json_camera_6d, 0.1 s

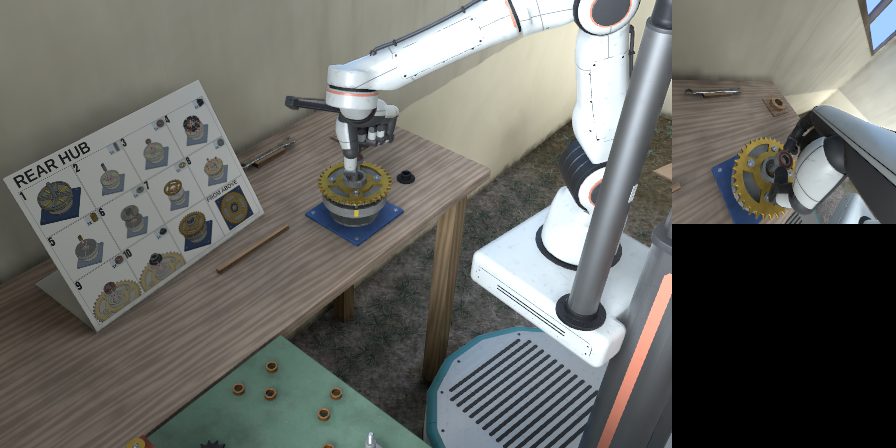R 40 -127 1440, 1 75 66, 22 -65 73, 17, tips 24 40 154, 25 92 157, 9 64 89, -14 61 79, -31 59 72. Base. Camera 957, -1 -77 -64
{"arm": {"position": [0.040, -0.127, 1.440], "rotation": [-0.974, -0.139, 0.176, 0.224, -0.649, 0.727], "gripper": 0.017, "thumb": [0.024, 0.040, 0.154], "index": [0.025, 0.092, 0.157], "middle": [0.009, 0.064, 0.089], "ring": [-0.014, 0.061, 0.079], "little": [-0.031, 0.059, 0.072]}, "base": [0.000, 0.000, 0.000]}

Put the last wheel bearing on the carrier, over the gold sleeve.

{"arm": {"position": [0.041, -0.124, 1.438], "rotation": [-0.975, -0.133, 0.180, 0.222, -0.645, 0.731], "gripper": 0.002, "thumb": [0.024, 0.043, 0.153], "index": [0.025, 0.087, 0.155], "middle": [0.009, 0.064, 0.089], "ring": [-0.015, 0.061, 0.079], "little": [-0.030, 0.059, 0.073]}, "base": [0.000, 0.000, 0.000]}
